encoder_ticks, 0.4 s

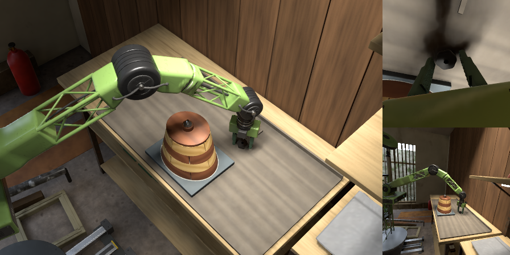R joints 8 61 70 0 49 -53, 1055 -134 26, 0 0 -100, 71 -71 0, 56. Torso joints 706. Base. Camera 430 -975 1372, 28 58 -77, 89 -45 -2
2136,2746,2844,2050,2602,1445,56,706,0,0,2048

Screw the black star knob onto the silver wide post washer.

2136,2750,2845,2050,2597,1445,56,706,0,0,2048
